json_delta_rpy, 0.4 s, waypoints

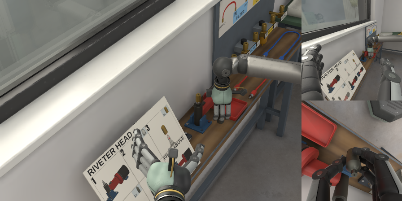R 509 -262 78, 2 -2 -100, -43 90 -3, 23, tips 0 -19 145, 23 9 144, 0 22 148, -23 11 144. L 465 334 484, 41 -91 -7, -90 -39 -21, 126, tips 0 76 145, 23 -74 147, 0 -74 147, -23 -74 147. Base. Camera 190 906 1127, 37 -69 -62, -91 -42 -8

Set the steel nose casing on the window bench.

{"right": {"position": {"x": -1.5, "y": -0.6, "z": -15.2}, "rotation": {"roll": 1.3, "pitch": 0.7, "yaw": -1.4}, "grip": 0.06, "thumb": {"thumb_x": 0.0, "thumb_y": 10.5, "thumb_z": -3.9}, "index": {"index_x": 0.0, "index_y": 0.1, "index_z": 0.2}, "middle": {"middle_x": 0.0, "middle_y": -15.9, "middle_z": -5.8}, "ring": {"ring_x": 0.0, "ring_y": -0.5, "ring_z": 0.1}}, "left": {"position": {"x": -0.3, "y": -0.1, "z": 0.0}, "rotation": {"roll": 0.0, "pitch": -0.1, "yaw": 0.0}}, "base": {"forward": 0.0, "left": -0.1, "turn_left": 0.0}}
